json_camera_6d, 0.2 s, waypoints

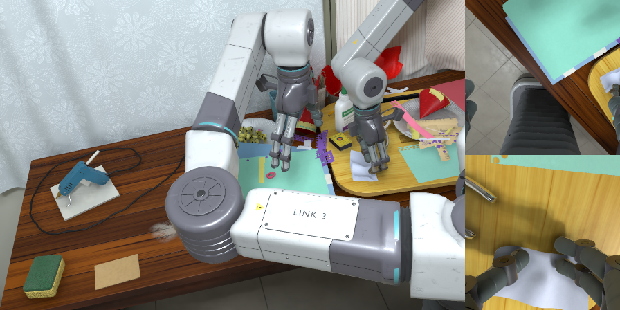R 335 17 1303, 23 75 62, 26 56 -79, 24, tips 0 -22 145, 12 20 146, -12 20 146. L 132 -28 1068, 14 77 62, 58 -57 58, 126, tips 0 75 145, 12 -74 147, -12 -74 147. Camera 917, -14 -77 -62
{"right": {"position": [0.335, 0.017, 1.303], "rotation": [0.939, -0.338, 0.066, 0.258, 0.563, -0.785], "gripper": 0.024, "thumb": [0.000, -0.022, 0.145], "index": [0.012, 0.020, 0.146], "middle": [-0.012, 0.020, 0.146]}, "left": {"position": [0.132, -0.028, 1.068], "rotation": [-0.804, -0.273, 0.528, 0.577, -0.574, 0.581], "gripper": 0.126, "thumb": [0.000, 0.075, 0.145], "index": [0.012, -0.074, 0.147], "middle": [-0.012, -0.074, 0.147]}}

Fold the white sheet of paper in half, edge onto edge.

{"right": {"position": [0.336, 0.023, 1.307], "rotation": [0.938, -0.342, 0.064, 0.257, 0.558, -0.789], "gripper": 0.011, "thumb": [0.000, -0.014, 0.143], "index": [0.012, 0.013, 0.144], "middle": [-0.012, 0.014, 0.145]}, "left": {"position": [0.132, -0.029, 1.069], "rotation": [-0.804, -0.274, 0.528, 0.577, -0.574, 0.581], "gripper": 0.126, "thumb": [0.000, 0.075, 0.145], "index": [0.012, -0.074, 0.147], "middle": [-0.012, -0.074, 0.147]}}
